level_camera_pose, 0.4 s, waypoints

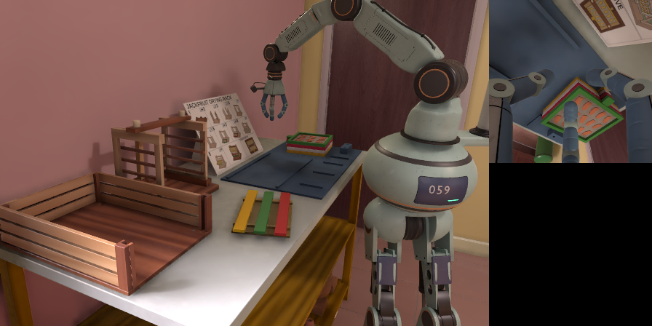R 122 270 1548, 0 100 8, 19 -7 98, 42, tips 0 -29 147, 25 14 147, -25 15 146. Base. Camera 1253, 0 30 96, 100 -2 0
R531567637500600508519493598042t500500500i500500500m500500500 B500500500

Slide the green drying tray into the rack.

R544576660509600501558494581042t500500499
